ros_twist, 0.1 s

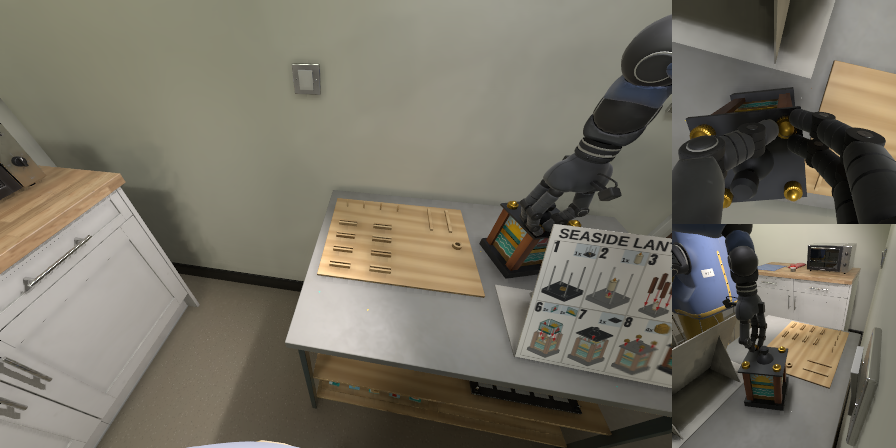R 724 -299 189, 1 0 -100, -29 96 0, 10, tips 0 -17 176, 15 15 178, -15 14 178. Base. Camera 135 20 611, 70 24 -68, 32 -95 -1

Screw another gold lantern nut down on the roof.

twist: {linear: {x: -0.003, y: -0.004, z: -0.003}, angular: {x: -0.02, y: -0.01, z: -1.81}}
gripper: {position: 0.000}
thumb: {thumb_x: 0.000, thumb_y: 0.000, thumb_z: 0.000}
index: {index_x: 0.000, index_y: 0.000, index_z: 0.000}
middle: {middle_x: 0.000, middle_y: 0.000, middle_z: 0.000}
cmd_vel: {linear: {x: 0.000, y: 0.000}, angular: {z: 0.00}}
